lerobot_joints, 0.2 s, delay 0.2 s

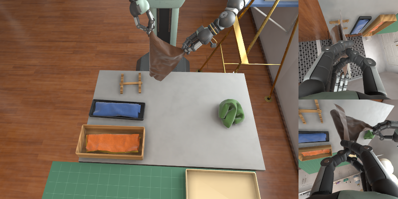R joints 141 30 -111 93 -62 35 63, 590 -69 1158, 32 37 -87, -26 92 29, 0, tips 0 -2 144, 23 -8 143, 0 11 150, -23 -5 143. L joints 129 54 -125 104 -25 33 -16, 604 123 1047, 26 -76 -60, 96 13 24, 0, tips 0 2 144, 23 3 143, 0 -10 150, -23 7 143. Torso joints 607. Base. Camera 1445 10 1870, -54 -6 -84, -6 100 -4
{"right_j1.pos": 140.8, "right_j2.pos": 30.1, "right_j3.pos": -110.9, "right_j4.pos": 92.9, "right_j5.pos": -61.5, "right_j6.pos": 35.1, "right_j7.pos": 62.7, "right_grip.pos": 0, "right_thumb_x.pos": 0.0, "right_thumb_y.pos": -1.9, "right_thumb_z.pos": 143.5, "right_index_x.pos": 23.0, "right_index_y.pos": -8.1, "right_index_z.pos": 142.6, "right_middle_x.pos": 0.0, "right_middle_y.pos": 11.3, "right_middle_z.pos": 149.5, "right_ring_x.pos": -23.0, "right_ring_y.pos": -5.4, "right_ring_z.pos": 143.1, "left_j1.pos": 128.7, "left_j2.pos": 54.2, "left_j3.pos": -124.5, "left_j4.pos": 104.4, "left_j5.pos": -24.5, "left_j6.pos": 32.9, "left_j7.pos": -15.9, "left_grip.pos": 0, "left_thumb_x.pos": 0.0, "left_thumb_y.pos": 2.0, "left_thumb_z.pos": 143.7, "left_index_x.pos": 23.0, "left_index_y.pos": 3.4, "left_index_z.pos": 143.1, "left_middle_x.pos": 0.0, "left_middle_y.pos": -10.0, "left_middle_z.pos": 149.8, "left_ring_x.pos": -23.0, "left_ring_y.pos": 7.1, "left_ring_z.pos": 142.8, "t1.pos": 606.8, "forward.pos": 0.0, "left.pos": 0.0, "turn_left.pos": 0.0}

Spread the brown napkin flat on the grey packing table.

{"right_j1.pos": 142.7, "right_j2.pos": 29.7, "right_j3.pos": -113.7, "right_j4.pos": 95.6, "right_j5.pos": -59.0, "right_j6.pos": 34.6, "right_j7.pos": 49.8, "right_grip.pos": 0, "right_thumb_x.pos": 0.0, "right_thumb_y.pos": 10.2, "right_thumb_z.pos": 136.8, "right_index_x.pos": 23.0, "right_index_y.pos": -8.3, "right_index_z.pos": 142.4, "right_middle_x.pos": 0.0, "right_middle_y.pos": -6.4, "right_middle_z.pos": 142.1, "right_ring_x.pos": -23.0, "right_ring_y.pos": -5.7, "right_ring_z.pos": 142.9, "left_j1.pos": 131.8, "left_j2.pos": 54.1, "left_j3.pos": -122.9, "left_j4.pos": 105.2, "left_j5.pos": -32.5, "left_j6.pos": 32.6, "left_j7.pos": -18.3, "left_grip.pos": 0, "left_thumb_x.pos": 0.0, "left_thumb_y.pos": -10.9, "left_thumb_z.pos": 136.0, "left_index_x.pos": 23.0, "left_index_y.pos": 3.6, "left_index_z.pos": 142.5, "left_middle_x.pos": 0.0, "left_middle_y.pos": 7.6, "left_middle_z.pos": 142.4, "left_ring_x.pos": -23.0, "left_ring_y.pos": 7.8, "left_ring_z.pos": 142.6, "t1.pos": 605.8, "forward.pos": 0.3, "left.pos": -0.1, "turn_left.pos": 0.0}
